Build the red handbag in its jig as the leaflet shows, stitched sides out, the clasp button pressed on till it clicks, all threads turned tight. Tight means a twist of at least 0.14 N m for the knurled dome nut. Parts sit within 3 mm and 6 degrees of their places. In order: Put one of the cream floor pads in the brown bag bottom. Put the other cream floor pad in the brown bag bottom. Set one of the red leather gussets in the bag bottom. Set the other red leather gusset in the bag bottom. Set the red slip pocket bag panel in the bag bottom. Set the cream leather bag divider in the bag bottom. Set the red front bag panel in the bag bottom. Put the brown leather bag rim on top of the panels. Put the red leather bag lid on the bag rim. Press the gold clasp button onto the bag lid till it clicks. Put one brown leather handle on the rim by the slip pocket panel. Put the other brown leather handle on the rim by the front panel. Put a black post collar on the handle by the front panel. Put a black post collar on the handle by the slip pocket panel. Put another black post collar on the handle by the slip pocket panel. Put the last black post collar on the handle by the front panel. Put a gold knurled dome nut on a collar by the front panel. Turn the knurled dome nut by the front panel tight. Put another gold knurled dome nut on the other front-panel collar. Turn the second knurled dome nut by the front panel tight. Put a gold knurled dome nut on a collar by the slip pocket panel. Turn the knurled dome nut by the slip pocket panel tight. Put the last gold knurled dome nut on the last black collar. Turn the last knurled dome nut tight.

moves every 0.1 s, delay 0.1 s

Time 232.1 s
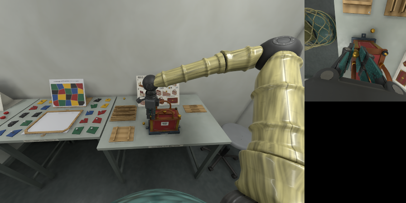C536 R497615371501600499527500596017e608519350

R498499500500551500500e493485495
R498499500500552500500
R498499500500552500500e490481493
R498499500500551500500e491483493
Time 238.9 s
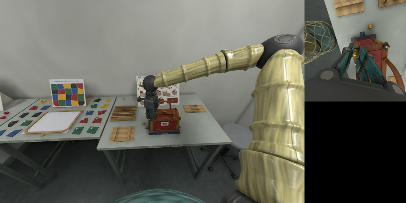C536 R497616371501600500548500588017e608518350

R499499500500553500500
R499499500500553500500e491483493
R499499500500553500500
R499499500500553500500e489481492
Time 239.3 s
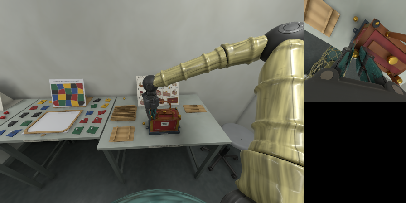C536 R497616370501600500599499517017e603508346

R499499500500552500500
R499499500500553500500e487479491
R499499500500555500500
R499499500500555500500e482475488
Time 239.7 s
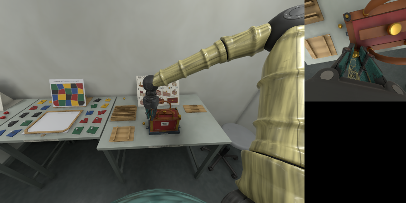C536 R497616370501600500580499440017e597498342

R499499500500555500500e480475487
R499499500500555500500e477474485
R498499500500555500500e474473484
R498499500500539500500
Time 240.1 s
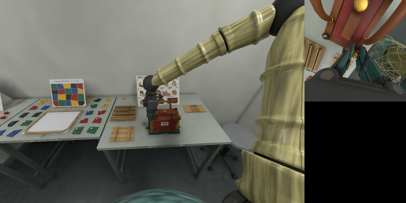C536 R497616371500600499509499400017e587487336

R499499500500516500500
hold
hold
R498499500500477500510e512512508
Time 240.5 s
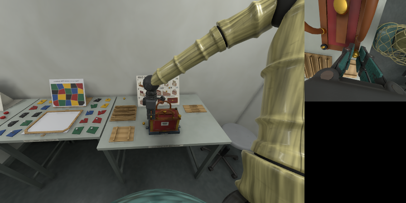C536 R497616370500600499495499400017e585485334

R498499500500455500508e523523514
R499499500500446500500e526527516
R499499499500445500500e525528515
R499499499500446501500
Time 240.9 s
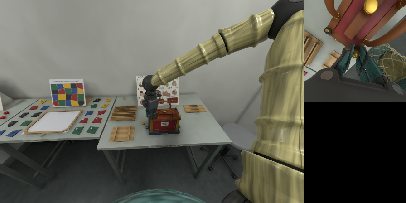C536 R497616370501600500563499422017e594495340

R499499500500446501500e520526512
R500500500500446500500e517526513
R500501500500447500500
R500501500500447500500e513522509
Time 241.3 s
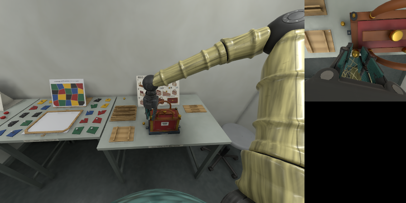C536 R497616370501600500600499492025e602506345

R500500499500447500500e512522509
R500500500500447500500e510521508
R500500500500446500500
R500500500500446500500e508518507
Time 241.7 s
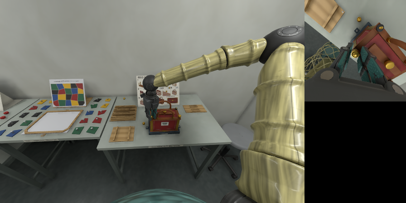C536 R497615371501600500581500559025e606512347

R499500499500447500500e508520508
R500500500500447500500
R500500500500447500500e506515505
R499500499500448500500
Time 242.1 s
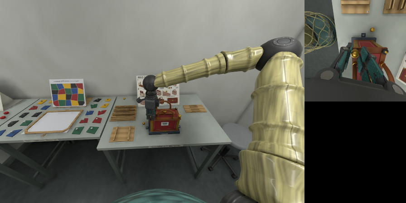C536 R497615371501600500513500599025e609520350

R499501499500448500500e504514505
R500500500500449500500e505515504
R500500500500449500500
R500500499500449500500e504513504
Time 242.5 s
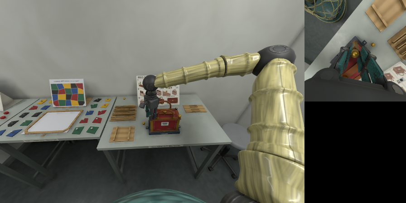C536 R497615371501600500440501580025e611526352

R499499499500449500500
R500500500500450500500e505512503
R500500500500450500500
R500500500500449500500e504512503
